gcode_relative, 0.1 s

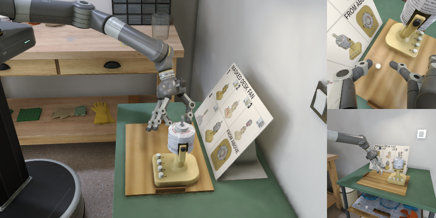R 804 96 109, 43 -40 -81, -67 -74 0, 46, tips 0 -37 176, 30 123 159, 0 32 178, -30 123 159. Camera 1005 -856 797, -23 81 -55, 96 29 3

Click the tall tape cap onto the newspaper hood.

G91 G1 X0.9 Y1.6 Z-8.1 A-0.1 B0.1 C1.1 S46.5
